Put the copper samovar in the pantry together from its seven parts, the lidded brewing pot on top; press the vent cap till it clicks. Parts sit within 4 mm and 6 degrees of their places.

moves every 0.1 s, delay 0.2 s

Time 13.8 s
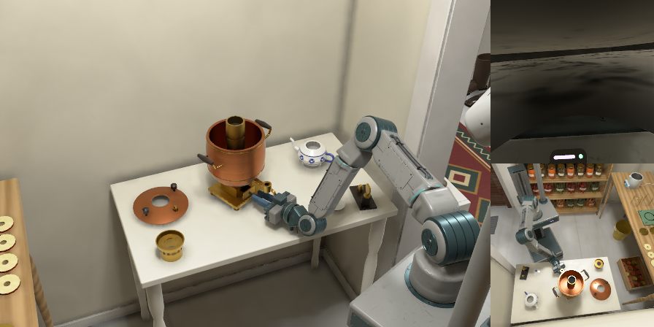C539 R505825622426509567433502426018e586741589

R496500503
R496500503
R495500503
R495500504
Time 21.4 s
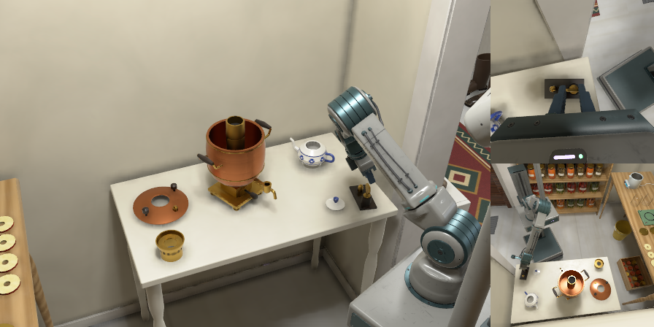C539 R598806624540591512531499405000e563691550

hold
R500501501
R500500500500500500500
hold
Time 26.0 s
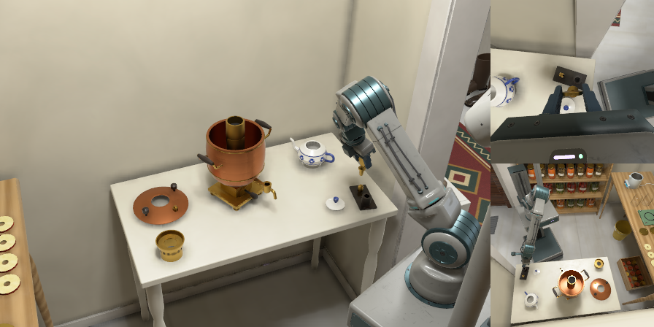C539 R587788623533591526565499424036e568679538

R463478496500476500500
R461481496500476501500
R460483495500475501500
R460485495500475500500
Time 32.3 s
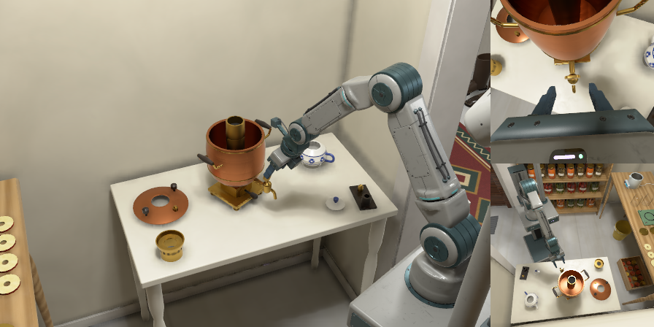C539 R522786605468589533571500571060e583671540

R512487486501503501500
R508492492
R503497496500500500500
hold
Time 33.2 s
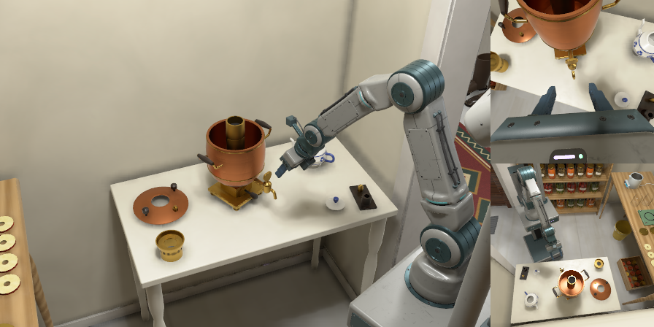C539 R527779598467587536574500567060e589665530

B523501538
R498501500 B531501552
B538502561
R499500499 B542503567
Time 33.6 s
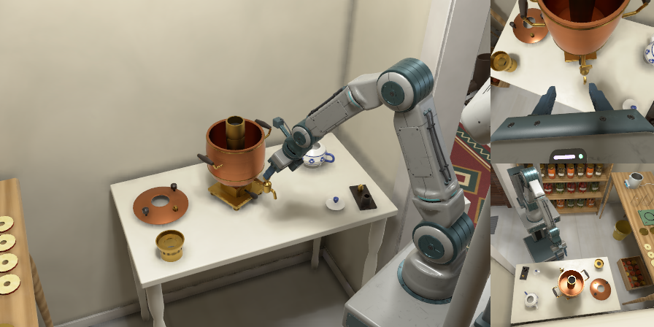C539 R511779593464587533567500574060e578665533

B543503570
B542503567
B539502562
B534502554
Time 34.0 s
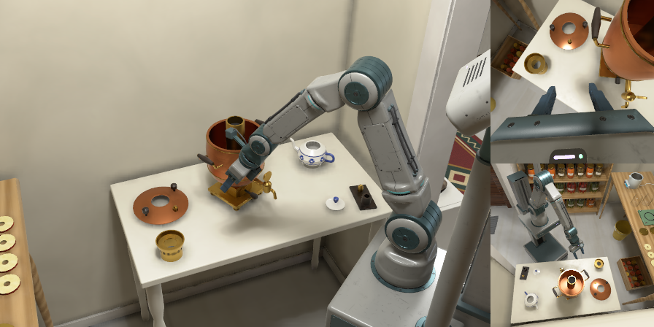C539 R478779579458587525550500587060e556665533

B526501542
R501499500 B517501527
R502499501 B508500511
R502499502
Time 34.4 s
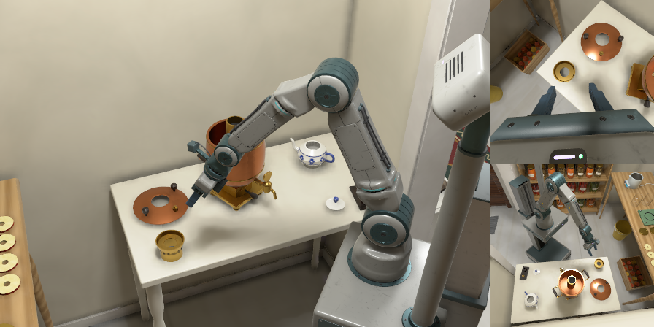C539 R458779566455587519538500592060e543665532

R501500501
hold
hold
hold
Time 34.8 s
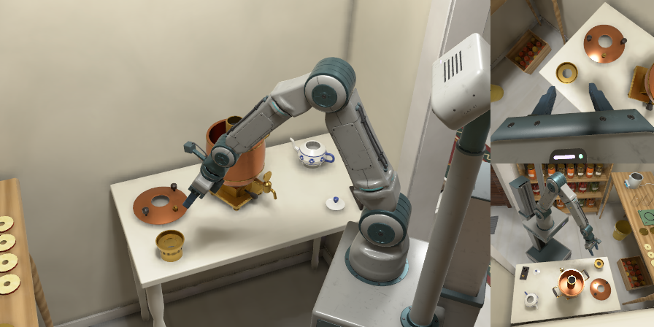C539 R458779567455587519538500593060e542665532

hold
R497503503500500500480
R492507507
R485512514500502500500
R479517521500503501500
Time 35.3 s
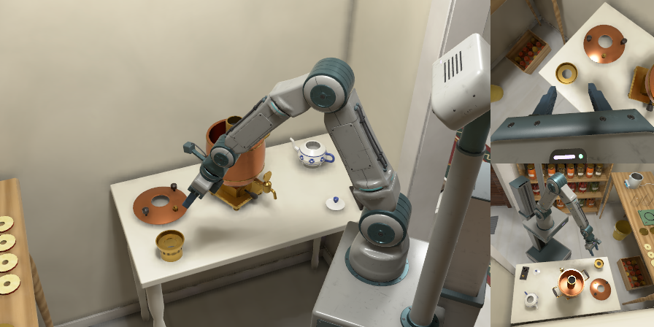C539 R457781568455587519538500593040e540667533

R474522525501504501500
R471525528501505501500
R470526528501505501500
R471527530501505502500
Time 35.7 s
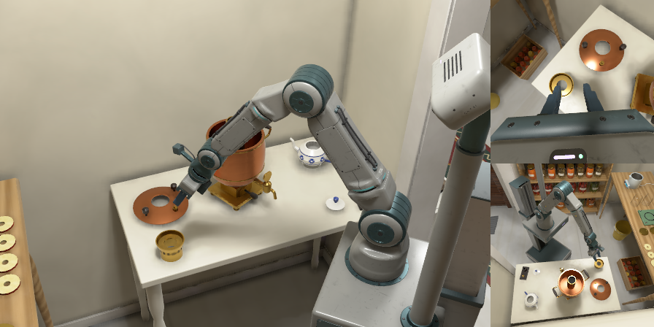C539 R446790578455587522543499590040e527676539

R471527529501505502500
R471528528501505502500
R472529527501505502500
R475529525500505502500
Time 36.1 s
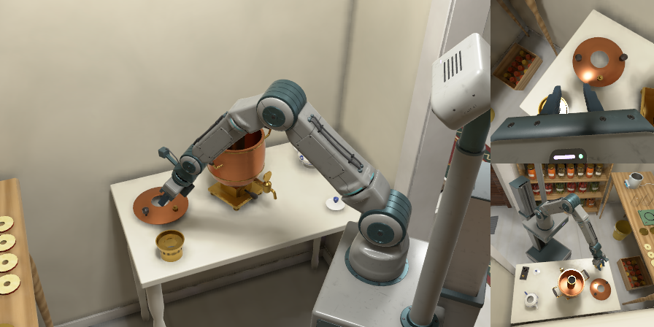C539 R433802591456586526550499587040e514690545

R479526520500504501500
R484522515501503501500
R489515509
R494509505
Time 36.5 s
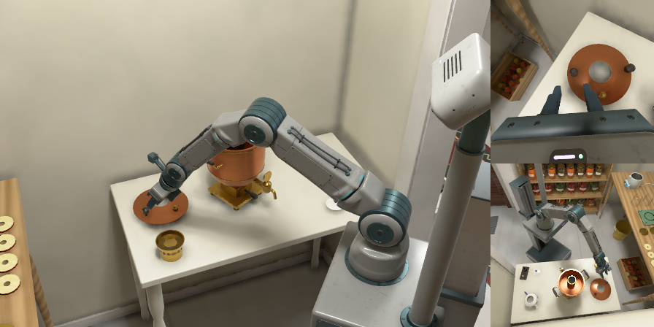C539 R424814600456585529555500584040e505704549

R497504502
R499501500
hold
hold
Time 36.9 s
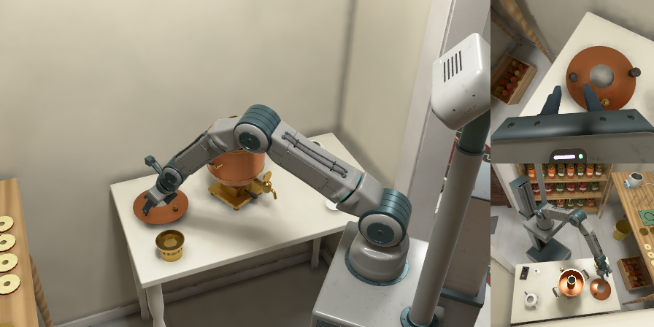C539 R422816601456585530555500583040e504707550

R498504502
R495509505500501500500
R491515507
R488519508
R488521509501500501500
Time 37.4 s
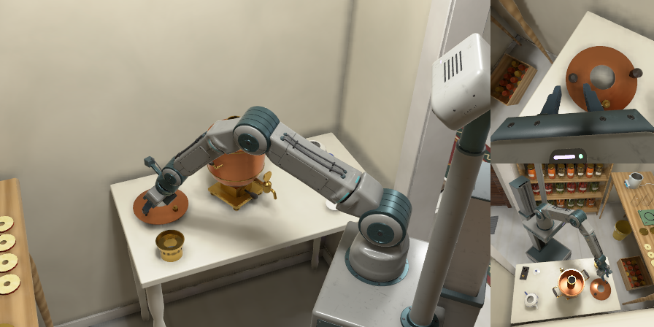C539 R420819603456585530556500583040e502712551

R490518507
R493512504
R496507503
R499504502
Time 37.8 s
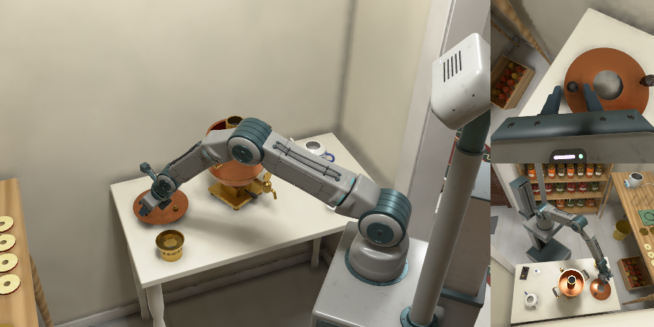C539 R416827606456584531556499583040e499721553

hold
hold
hold
hold
R500500500500500500460
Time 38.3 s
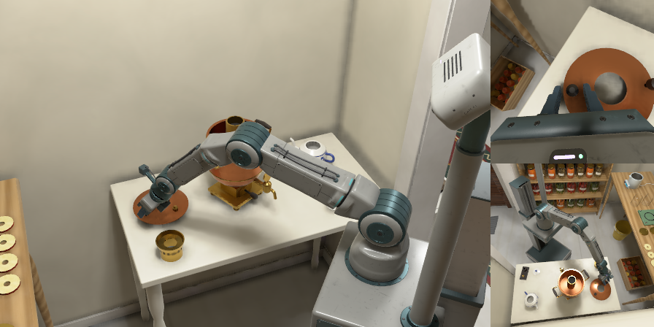C539 R415829607455584531556499583040e498722553

hold
hold
hold
R500496500
R500490500
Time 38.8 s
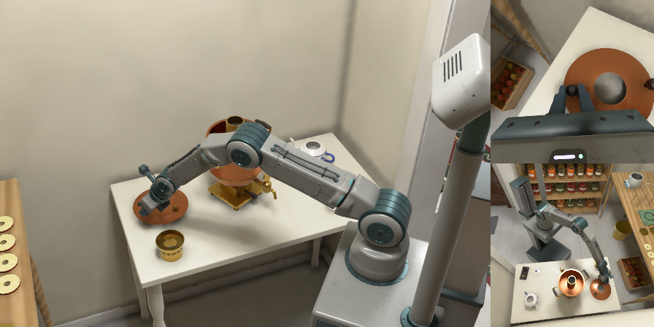C539 R415829607455584531556499583021e498722553

R500477500
R500464500
R500453501500501500500
R501447503
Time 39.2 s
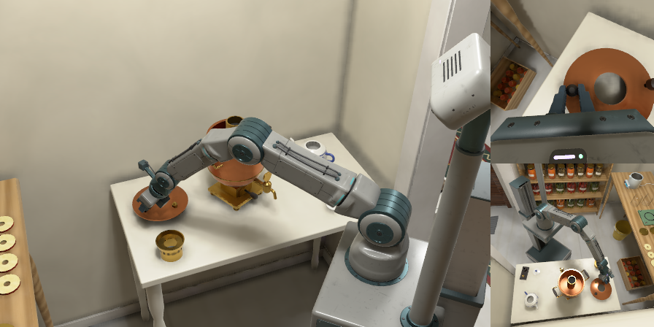C539 R415817607455584530556500583021e500716553

R502445506501502499500
R504445508501503499500
R505445508501503500500
R508446509501502500500
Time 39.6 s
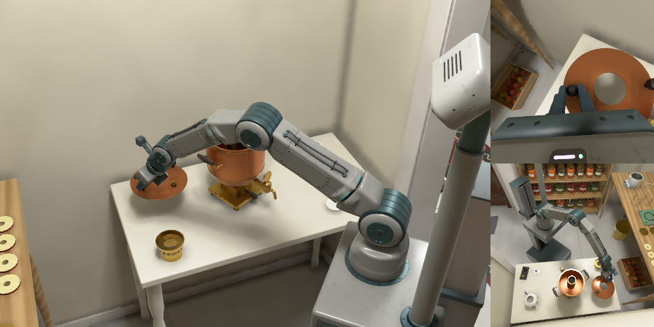C539 R416797609457585531559500581021e506703550

R512447510501502500500
R515448511501502500500
R520450511500503500500
R525453512
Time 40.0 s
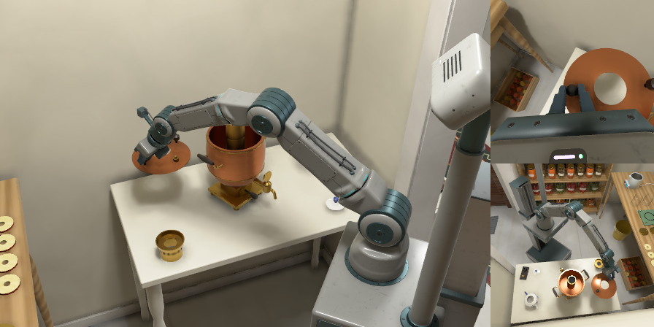C539 R420774613457584533562500579021e514691548

R530456512501502499500
R535460512501502499500
R540465512501503500500
R544471511
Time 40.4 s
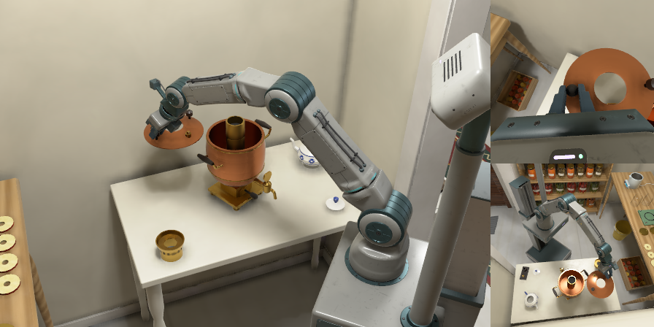C539 R433755618459584535564500576021e525680547

R548478510500502499500
R551486509500502499500
R552496508501502499500
R553505507501502499500
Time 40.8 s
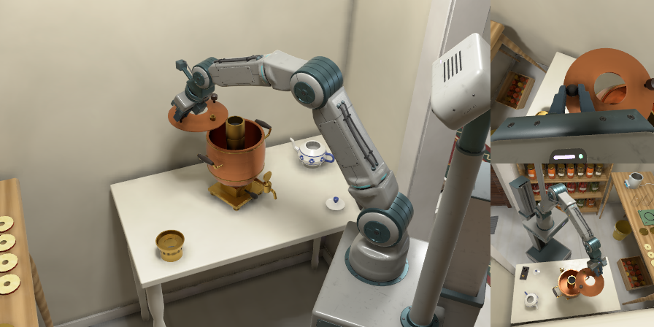C539 R454745622460584536567500574021e540670545

R546513505500502499500
R534520503500502499500
R521521502
R510516501
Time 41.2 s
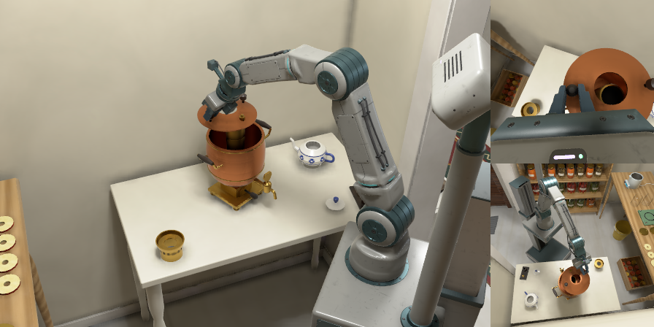C539 R473751624461584537569500572021e551665543

R504509501
R501504500
hold
hold
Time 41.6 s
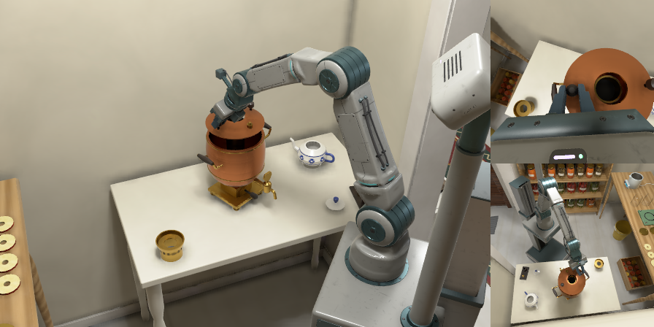C539 R476756625461584537569500572021e551665545

hold
R501499501
hold
R501501500502501500500
R501503500
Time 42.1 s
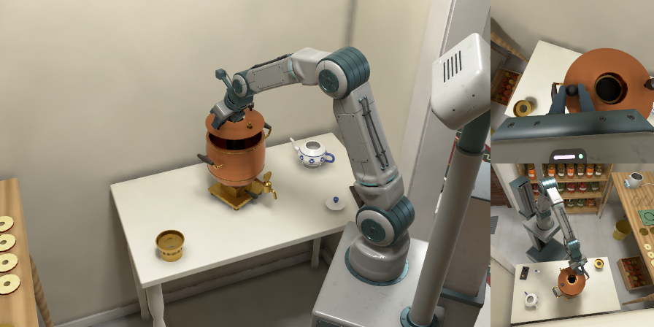C539 R476756625461584537569500572021e551665545

R501504500
R501504501
R501504501
R500505500
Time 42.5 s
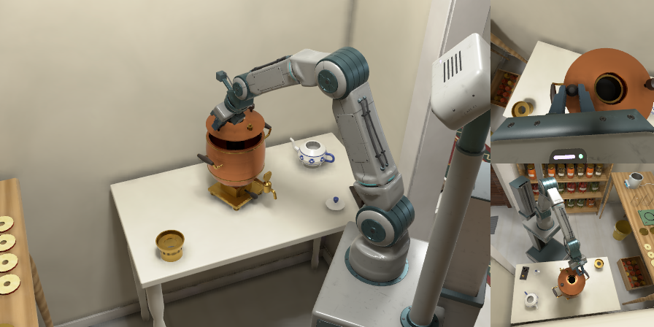C539 R476758625461584538570499572021e550665545

R500505500
R501504500
R501504500
R501504500
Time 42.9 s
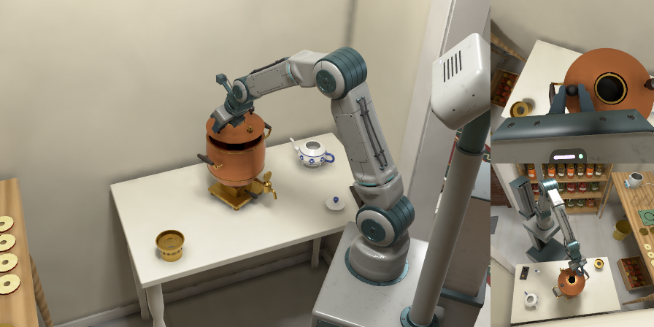C539 R476760625461584538570499572021e549666546

R500504500
R500504499
R500504499
R500504500
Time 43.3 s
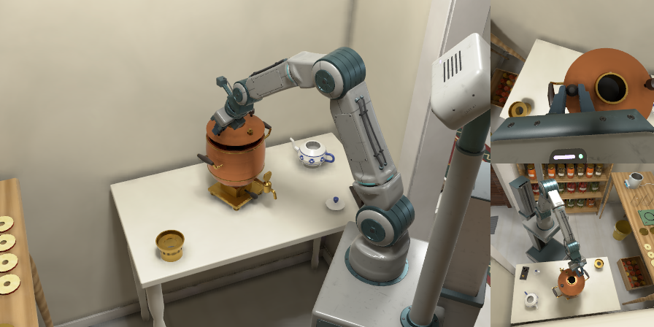C539 R476762625461584538570499572021e549666546

R500505501
R501505500501500499500
R501504500
R501504500
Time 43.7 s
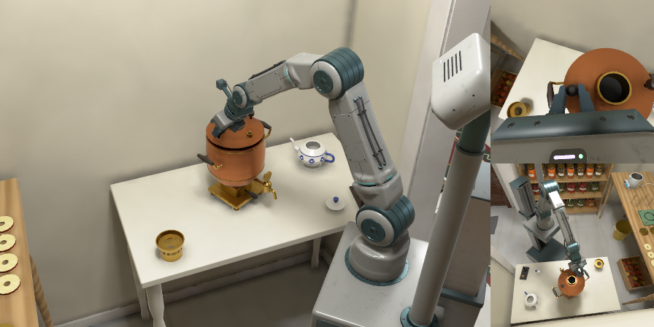C539 R476765625462584539570499572021e548667547

R501504500
R500504500
R500504500
R501504500
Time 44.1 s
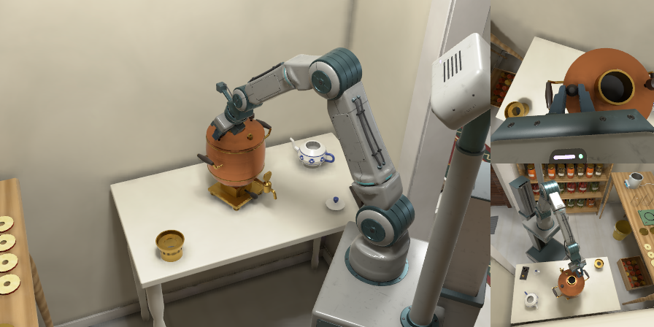C539 R476767625462584539570499572021e547668548

R501504500
R501499500
hold
hold
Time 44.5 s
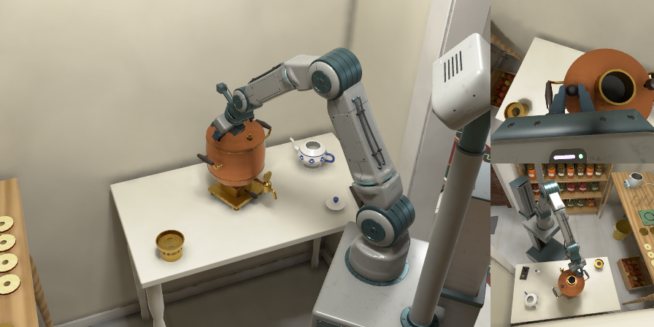C539 R476767625461584539570499572021e547668548

hold
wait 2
R500500500500500500519
hold
hold
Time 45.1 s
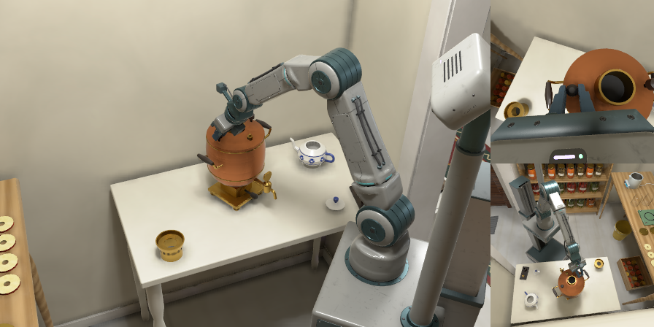C539 R476767625461584539570499572036e547668548

hold
R502497499
R505492497
R507485491
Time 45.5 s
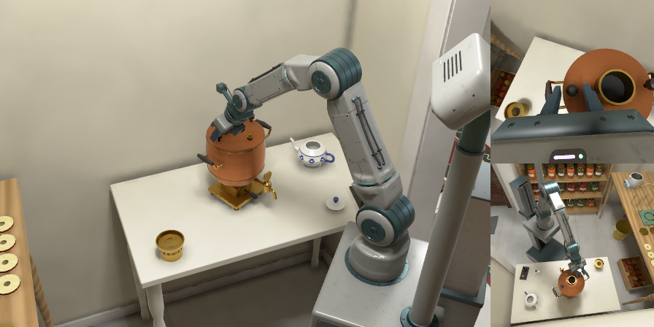C539 R476766625462584539570499572040e547667548

R507479485
R503479476
R495485464499500499500
R486496455
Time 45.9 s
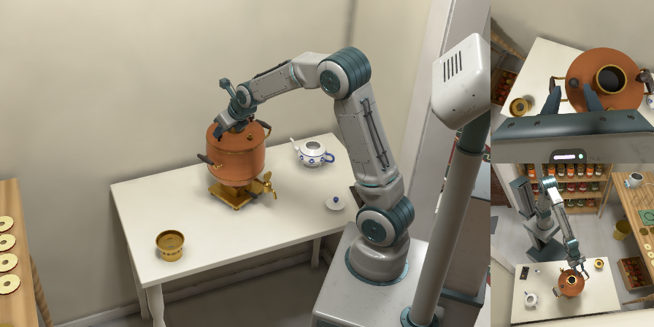C539 R479758618462584539570499572040e552663540

R480507452499500499500
R478516454498499499500
R478522456498499499500
R478527459498499499500
